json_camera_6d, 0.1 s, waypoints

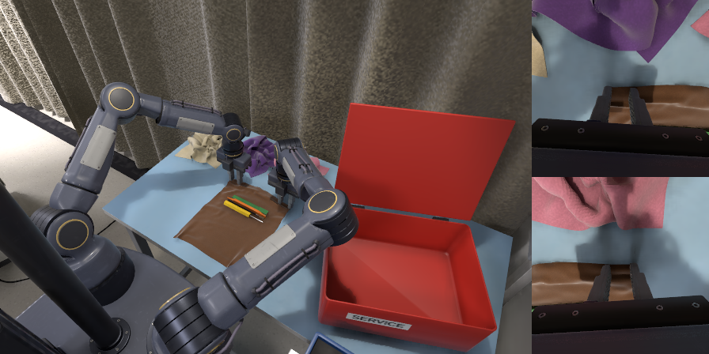R 65 82 1105, 0 69 72, 84 39 -38, 26. L -105 5 1180, 0 70 71, 84 38 -37, 26. Base. Camera 868, 0 -70 -72
{"right": {"position": [0.065, 0.082, 1.105], "rotation": [0.539, -0.607, 0.584, 0.842, 0.387, -0.375], "gripper": 0.026}, "left": {"position": [-0.105, 0.005, 1.180], "rotation": [0.536, -0.604, 0.590, 0.845, 0.383, -0.375], "gripper": 0.026}, "base": [0.000, 0.000, 0.000]}

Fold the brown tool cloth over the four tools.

{"right": {"position": [0.065, 0.083, 1.106], "rotation": [0.539, -0.608, 0.583, 0.842, 0.387, -0.375], "gripper": 0.026}, "left": {"position": [-0.105, 0.007, 1.181], "rotation": [0.534, -0.605, 0.590, 0.845, 0.384, -0.372], "gripper": 0.026}, "base": [0.000, 0.000, 0.000]}
